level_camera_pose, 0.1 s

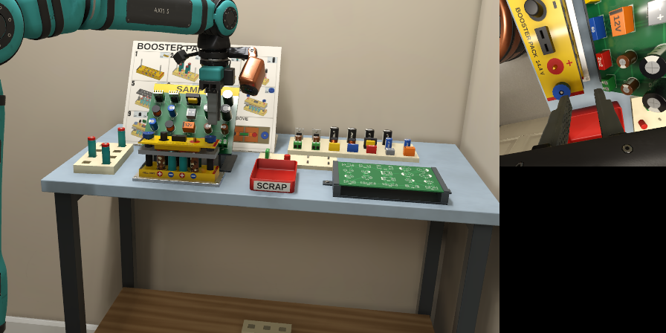R -72 320 1305, 1 100 0, 13 0 99, 30. Camera 1312, 1 32 95, 100 -3 0
R482580576501600500513500599030

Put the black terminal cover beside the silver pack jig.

R467575574500600500513500599030
